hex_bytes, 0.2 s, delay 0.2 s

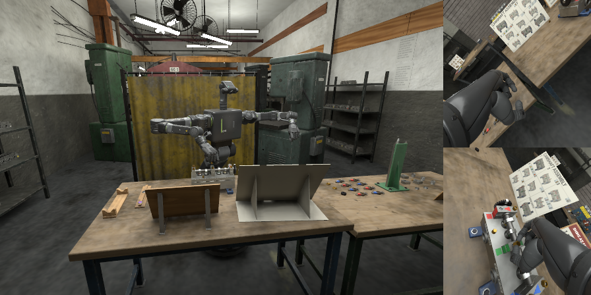R -65 437 1239, 0 100 0, 80 0 -60, 3, tips 18 34 106, 19 57 108, 7 45 63, -10 43 56, -22 41 50. L 536 386 1596, -1 100 -7, 11 7 99, 12, tips 17 -28 107, 18 -66 108, 6 -43 74, -10 -40 66, -22 -39 60. Base. Camera 590, 0 26 97, 100 1 0

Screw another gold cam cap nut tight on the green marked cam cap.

7F5805820800800800FFF800800800800800800800800800800800800800800800800800800800800800DF1800800800800800800800800800800800800800800800800800800
